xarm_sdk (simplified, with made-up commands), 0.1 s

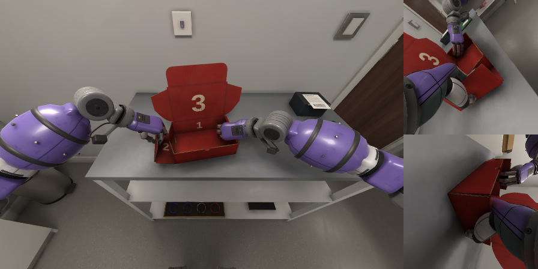R 574 -109 22, 76 0 -65, -12 98 -14, 4, tips 15 39 123, 21 58 124, 4 58 125, -13 57 121. L 496 171 55, 19 9 -98, -25 97 4, 0, tips 15 -39 123, 27 -50 124, 5 -54 124, -12 -57 122. Base. Head 0 48. Camera 178 1 442, 67 0 -74, 0 -100 0
right.set_servo_cartesian([574.3, -108.9, 22.3, -167.7, 48.2, -163.5])
right.set_gripper_position(35)
right.move_thumb(14.9, 39.1, 123.0)
right.move_index(20.8, 58.2, 123.8)
right.move_middle(4.5, 57.9, 124.7)
right.move_ring(-12.6, 57.1, 120.9)
left.set_servo_cartesian([496.3, 170.9, 54.5, 177.4, 11.8, -166.0])
left.set_gripper_position(0)
left.move_thumb(15.4, -39.4, 122.8)
left.move_index(27.4, -50.1, 123.8)
left.move_middle(4.7, -54.0, 123.6)
left.move_ring(-12.5, -56.5, 122.1)
base.move(0.0, 0.0, 0.0)
head.move(0.0, 48.1)

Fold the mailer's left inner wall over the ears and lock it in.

right.set_servo_cartesian([574.4, -109.5, 15.5, -167.3, 48.7, -163.3])
right.set_gripper_position(0)
right.move_thumb(16.6, 64.5, 111.0)
right.move_index(20.1, 46.1, 119.3)
right.move_middle(4.5, 50.5, 121.4)
right.move_ring(-12.3, 55.2, 120.2)
left.set_servo_cartesian([500.0, 147.4, 73.3, 177.8, 11.6, -166.1])
left.move_thumb(18.5, -64.0, 111.5)
left.move_index(20.1, -36.8, 116.9)
left.move_middle(4.7, -49.8, 121.5)
left.move_ring(-11.6, -52.8, 120.2)
base.move(0.0, -0.1, 0.0)
